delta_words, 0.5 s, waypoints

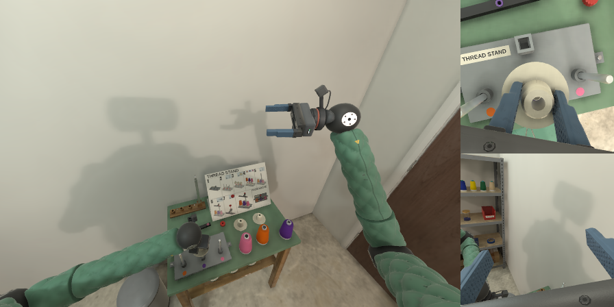R 127 173 473, -99 7 15, 12 -31 94, 110. L -141 745 375, 3 95 32, 100 0 -10, 36. Camera 886, 0 54 84, 100 0 0

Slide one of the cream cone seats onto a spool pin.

R right 0 L right 1 down 71 tipaway 0 close 36
